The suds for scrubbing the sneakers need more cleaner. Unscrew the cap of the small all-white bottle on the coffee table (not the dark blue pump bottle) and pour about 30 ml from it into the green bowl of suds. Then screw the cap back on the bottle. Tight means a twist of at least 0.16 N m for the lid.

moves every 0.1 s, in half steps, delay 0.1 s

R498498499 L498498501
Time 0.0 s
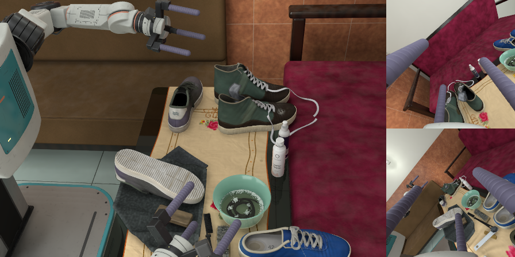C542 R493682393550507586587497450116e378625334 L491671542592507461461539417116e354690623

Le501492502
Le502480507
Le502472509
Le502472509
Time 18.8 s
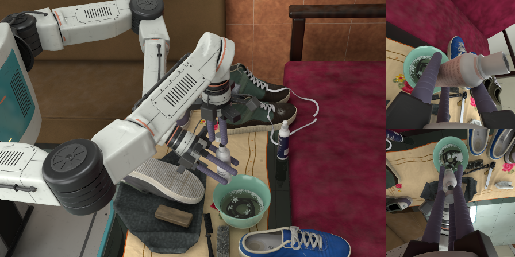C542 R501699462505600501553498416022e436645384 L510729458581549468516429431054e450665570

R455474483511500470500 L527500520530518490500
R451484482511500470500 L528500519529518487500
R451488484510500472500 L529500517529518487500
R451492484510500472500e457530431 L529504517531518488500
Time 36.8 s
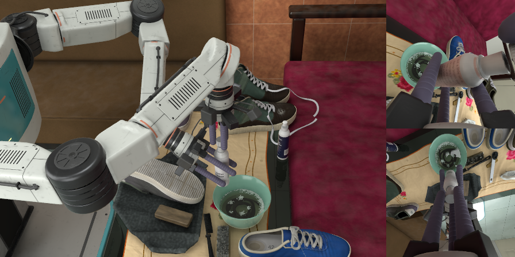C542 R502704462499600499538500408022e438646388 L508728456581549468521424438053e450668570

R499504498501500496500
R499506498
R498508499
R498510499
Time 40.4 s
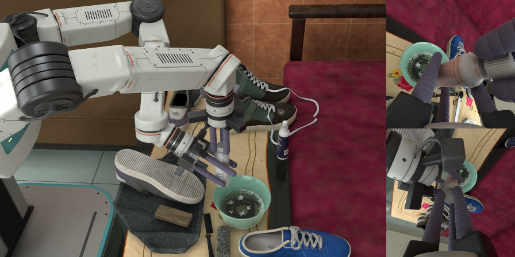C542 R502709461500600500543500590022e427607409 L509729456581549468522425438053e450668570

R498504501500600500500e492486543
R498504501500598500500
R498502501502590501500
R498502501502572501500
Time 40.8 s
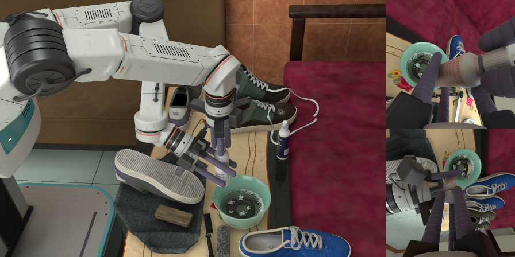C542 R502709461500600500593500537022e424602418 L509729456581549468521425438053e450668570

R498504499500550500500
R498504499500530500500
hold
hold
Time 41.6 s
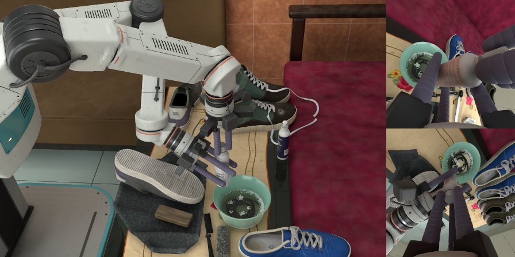C542 R502709461500600500600500499025e422600424 L509729456581549467521424438053e450668571

R499492498
R498466499e496494491
R496442499503500497500e487482482
R497440497512500489500
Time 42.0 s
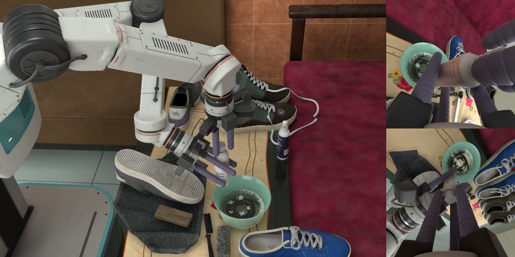C542 R502705462500600501600500498033e420598422 L509728456581549468521424438053e450668570

R493450494522500481500 L500498500
R489456486527500479500 L505496504
R485462481527500479500 L514496510
R479468479527500479500 L525494522500498500500
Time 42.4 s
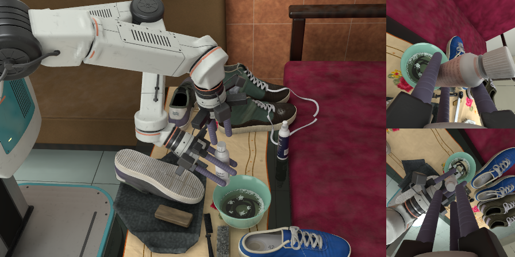C542 R501695460512598514599488497033e412590412 L509728457581549468521424438053e450668570

R478472477527500479500 L539492532
R477474472527500479500 L554490543500498500500
R475478472527500479500 L566492552
R473482471527500479500 L573498559500498500500
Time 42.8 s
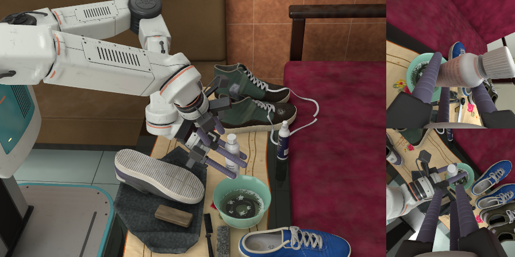C542 R496689455528590534596473493033e401585392 L518727463582549470522425438053e448667575

R473482469527500479500 L576504562500496500500
R475484470525500478500 L574514559500496500500
R475484472525500478500 L571526556
R476486476522500481500 L567540555501496498500
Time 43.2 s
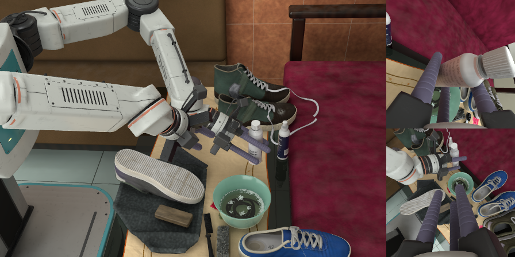C542 R490685448544573552589457485033e389592364 L537730478582550472524425439053e444669581

R479488477519500485500 L558550550
R484492483514500487500 L545560538
R487494488511498491500 L535564529500496500500
R492496493508498494500 L523562521
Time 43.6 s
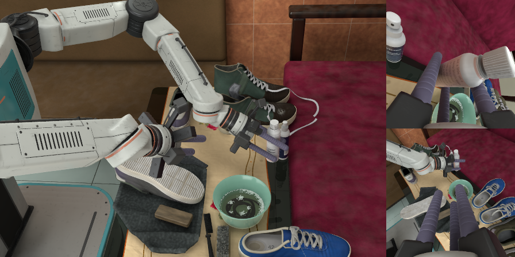C542 R487683443551561560584450479033e383600353 L548740487583549473525425439053e444674581

R495496494505500497500 L513558512
R496496499 L508550509
L503542505
L499534502
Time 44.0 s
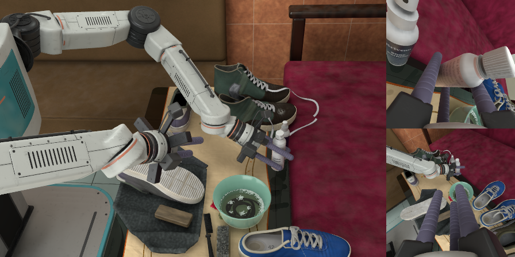C542 R486683442553557563583449477033e381604348 L553753490583549475526425439053e444682577

R498498499 L500526500
L498516499500498500500
L498506501
hold
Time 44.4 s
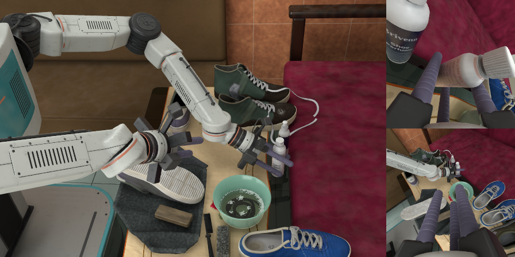C542 R486683442553557563583449477033e381604348 L553760491583549475526425440053e443686575

hold
hold
L500500500500500500523
hold
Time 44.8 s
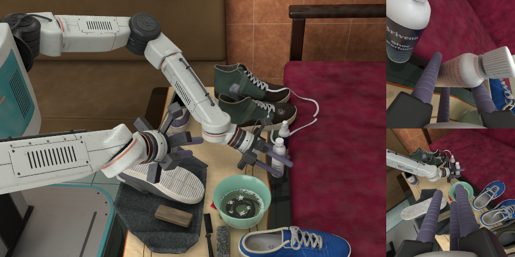C542 R486683442553557563583449477033e381604348 L553760491583549475526425440053e443686575

hold
hold
hold
hold
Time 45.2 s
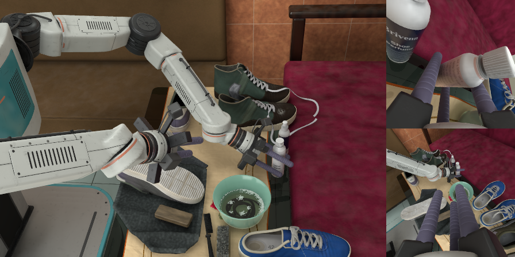C542 R486683442553557563583449477033e381604348 L553760491583549475527425440053e444686575

hold
L498496499
hold
L493492502
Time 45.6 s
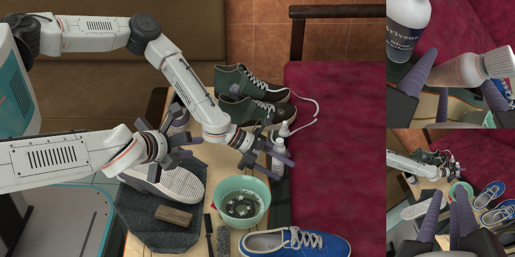C542 R486683442553557563583449477033e381604348 L553760491583549475527425440076e443686575

L484488506
L470476510
L452460515e486472540
L439444518e481462551
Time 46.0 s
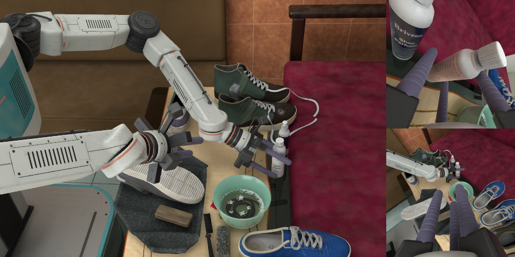C542 R486683442552557563583449477033e381604348 L549758492583549475527425440076e442685579

L429432521e473460559
L427422521e471456556
L431416522
L439418518
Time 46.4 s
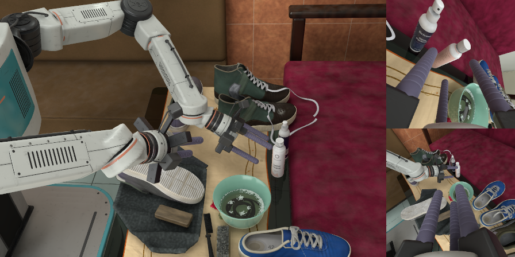C542 R486683442552557563583449477033e381604348 L534743496584549475526425440076e436675591

L447420516
L461434512
L475456507
L487476502
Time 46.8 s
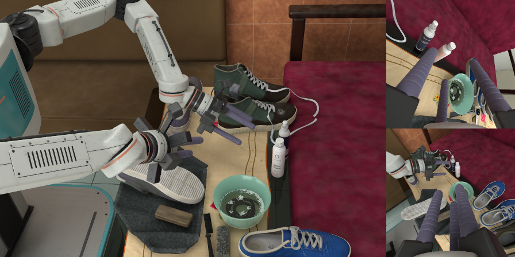C542 R485683442553557563583449477033e381604348 L522726500583549475526425440076e429666601

L496490501
hold
hold
hold
